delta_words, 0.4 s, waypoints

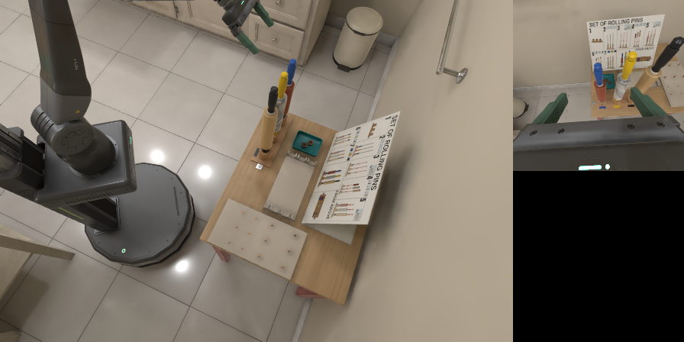R 43 670 718, 69 67 -29, -39 0 -92, 110. Base. Camera 1092, 4 92 38, 100 -4 0

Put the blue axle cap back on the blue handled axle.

done
